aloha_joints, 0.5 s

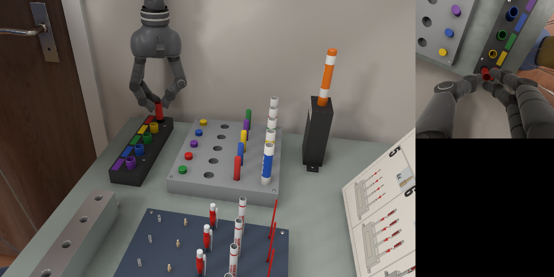R joints 118 3 -115 114 -59 20 14, 573 143 50, -4 -3 -100, -99 -9 4, 4, tips 0 -14 176, 15 19 178, -15 5 176. Torso joints 585. Camera 633 -598 418, 6 83 -55, 100 -8 -1
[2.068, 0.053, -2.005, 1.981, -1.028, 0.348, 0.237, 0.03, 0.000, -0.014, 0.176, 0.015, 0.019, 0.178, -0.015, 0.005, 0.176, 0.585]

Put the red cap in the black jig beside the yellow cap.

[2.042, 0.059, -2.017, 1.971, -1.016, 0.339, 0.221, 0.00, 0.000, -0.010, 0.175, 0.015, 0.011, 0.175, -0.015, 0.005, 0.176, 0.585]
